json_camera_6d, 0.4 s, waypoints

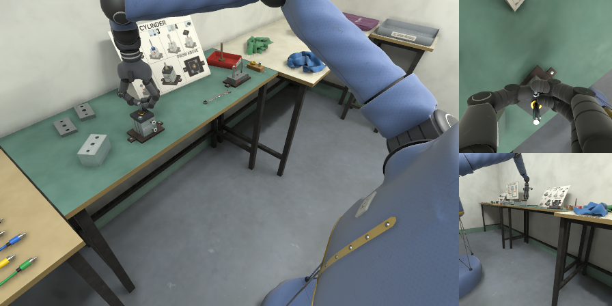R -324 -177 925, -5 72 69, 100 3 4, 0, tips 0 -14 159, 15 1 156, -15 14 161. Base. Camera 1420, 4 -72 -69
{"arm": {"position": [-0.324, -0.177, 0.925], "rotation": [-0.006, -0.695, 0.719, 0.999, 0.030, 0.037], "gripper": 0.000, "thumb": [0.000, -0.014, 0.159], "index": [0.015, 0.001, 0.156], "middle": [-0.015, 0.014, 0.161]}, "base": [0.000, 0.000, 0.000]}

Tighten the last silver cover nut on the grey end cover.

{"arm": {"position": [-0.320, -0.175, 0.925], "rotation": [0.484, -0.593, 0.644, 0.874, 0.367, -0.319], "gripper": 0.000, "thumb": [0.000, -0.013, 0.158], "index": [0.015, 0.002, 0.155], "middle": [-0.015, 0.013, 0.161]}, "base": [0.000, 0.000, 0.000]}
